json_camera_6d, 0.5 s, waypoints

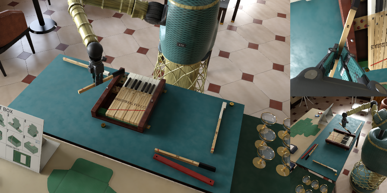R -285 -94 1612, -5 69 72, 63 58 -51, 11. Base. Camera 2050, 2 -68 -73
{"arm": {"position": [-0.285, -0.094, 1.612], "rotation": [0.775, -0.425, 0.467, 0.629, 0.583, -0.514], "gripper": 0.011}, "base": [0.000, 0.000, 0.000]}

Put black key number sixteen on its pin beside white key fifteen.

{"arm": {"position": [-0.195, -0.038, 1.583], "rotation": [0.393, -0.630, 0.669, 0.918, 0.305, -0.252], "gripper": 0.000}, "base": [0.000, 0.000, 0.000]}
